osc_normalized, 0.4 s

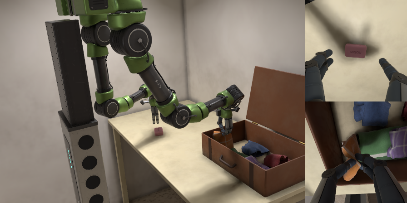R 595 -83 140, 0 2 -100, -1 -100 -2, 0, tips 0 -8 144, 12 5 146, -12 5 146. L 427 401 111, 0 0 -100, 40 92 0, 112, tips 0 65 145, 12 -64 147, -12 -64 147. Base. Camera -308 -1254 815, 38 87 -31, 90 -43 -9

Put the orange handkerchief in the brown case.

[0.003, -0.143, -0.124, 0.060, -0.005, 0.001, 1.00, 0.000, 0.000, 0.000, 0.000, 0.000, 0.000, 0.000, 0.000, 0.000, 0.000, 0.000, 0.000, 0.000, 0.000, 0.000, -0.77, 0.000, 0.000, 0.000, 0.000, 0.000, 0.000, 0.000, 0.000, 0.000, 0.000, 0.000, 0.000]
